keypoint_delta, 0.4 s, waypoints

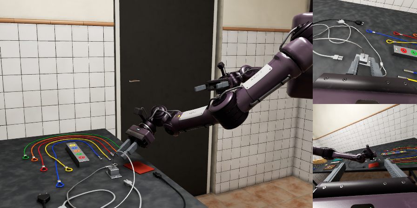R 229 188 1396, -70 7 -71, -68 21 70, 110. L -122 394 1094, -65 59 -48, -59 0 81, 30. Camera 462, 0 19 98, 100 -1 0

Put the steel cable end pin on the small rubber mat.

R500500500500500500500500500 L501499498500499500500499500
